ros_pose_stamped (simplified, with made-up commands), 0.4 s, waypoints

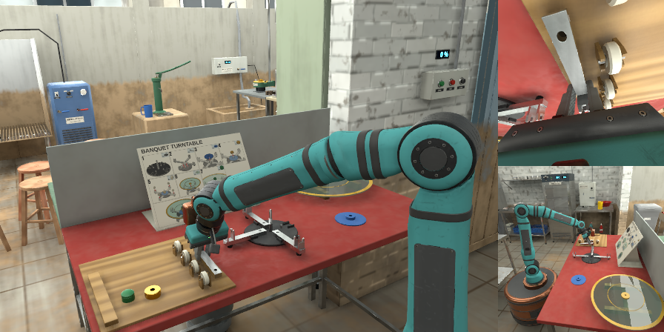R 585 362 32, 43 9 -90, -21 98 0, 21. Camera -443 540 626, 91 -29 -30, -31 -95 -3
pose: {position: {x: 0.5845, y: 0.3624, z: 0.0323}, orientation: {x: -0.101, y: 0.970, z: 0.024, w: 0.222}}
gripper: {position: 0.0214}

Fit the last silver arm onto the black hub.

pose: {position: {x: 0.5828, y: 0.3584, z: 0.0830}, orientation: {x: -0.094, y: 0.970, z: 0.022, w: 0.222}}
gripper: {position: 0.0083}
